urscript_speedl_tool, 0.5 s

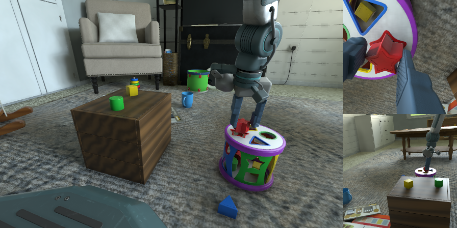R 212 229 458, 3 98 17, -99 0 17, 45. Camera 443, 0 40 92, 100 -1 0

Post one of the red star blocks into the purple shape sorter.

speedl(in_tool([-0.012, 0.001, 0.029, 0.00, 0.00, 0.00]), a=5)
rq_move(154)
